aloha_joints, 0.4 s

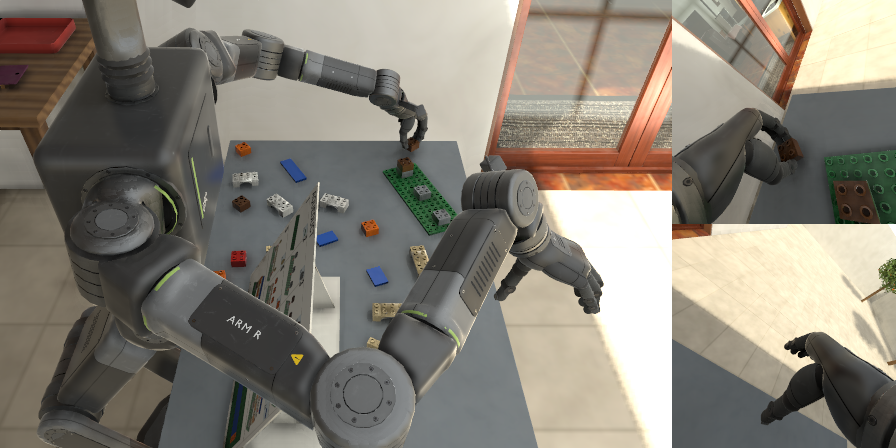R joints 83 37 -75 96 -126 81 -123, 568 -146 1046, 0 0 -100, 100 0 0, 96, tips 15 -12 123, 21 106 124, 4 106 125, -13 107 122, -28 104 102. L joints 31 64 -44 72 39 -49 59, 481 590 800, 0 0 -100, -74 -67 0, 26, tips 15 -25 124, 24 -65 126, 7 -66 125, -10 -42 56, -22 -42 51. Torso joints 336. Base. Camera 258 -676 1688, 1 73 -69, 100 -1 0
[0.540, 1.124, -0.772, 1.257, 0.678, -0.852, 1.033, 0.27, 0.015, -0.025, 0.124, 0.024, -0.065, 0.126, 0.007, -0.066, 0.125, -0.010, -0.042, 0.056, -0.022, -0.042, 0.051, 1.454, 0.641, -1.306, 1.674, -2.203, 1.410, -2.143, 1.00, 0.015, -0.012, 0.123, 0.021, 0.106, 0.124, 0.004, 0.106, 0.125, -0.013, 0.107, 0.122, -0.028, 0.104, 0.102, 0.336, 0.000, 0.000, 0.000]

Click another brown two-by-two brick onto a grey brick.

[0.550, 1.181, -0.755, 1.520, 0.680, -0.976, 1.036, 0.11, 0.019, -0.055, 0.114, 0.021, -0.049, 0.120, 0.006, -0.051, 0.119, -0.011, -0.043, 0.056, -0.022, -0.042, 0.051, 1.453, 0.640, -1.306, 1.673, -2.203, 1.409, -2.143, 1.00, 0.015, -0.012, 0.123, 0.021, 0.106, 0.124, 0.004, 0.106, 0.125, -0.013, 0.107, 0.122, -0.028, 0.104, 0.102, 0.336, 0.000, 0.000, 0.000]
